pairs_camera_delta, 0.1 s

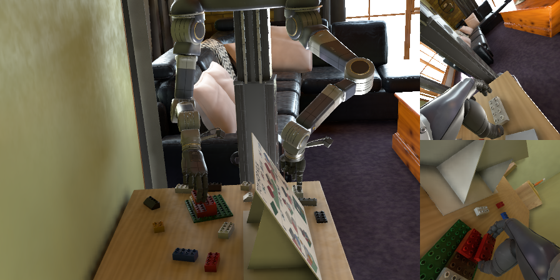R -36 170 1689, -4 96 29, 23 29 -93, 57, tips 15 10 125, 24 83 125, 6 83 125, -10 43 56, -22 42 51. L 293 140 1787, 7 94 33, -5 33 -94, 76, tips 15 -1 124, 24 -92 125, 7 -92 125, -10 -40 66, -22 -39 60. Base. Camera 777, -8 -94 -32

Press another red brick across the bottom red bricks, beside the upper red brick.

R: position x=+0 y=+0 z=+0 rotation rx=+0.1 ry=+0.0 rz=-0.1 grip=-15 thumb thumb_x=+2 thumb_y=+36 thumb_z=-8 index index_x=-1 index_y=-19 index_z=-2 middle middle_x=+0 middle_y=-19 middle_z=-4 ring ring_x=+0 ring_y=+0 ring_z=+0 little little_x=+0 little_y=+0 little_z=+0 | L: position x=+0 y=+0 z=+0 thumb thumb_x=+0 thumb_y=+0 thumb_z=+0 index index_x=+0 index_y=+0 index_z=+0 middle middle_x=+0 middle_y=+0 middle_z=+0 ring ring_x=+0 ring_y=+0 ring_z=+0 little little_x=+0 little_y=+0 little_z=-1 | base forward=+0 left=+0 turn_left=+0.0
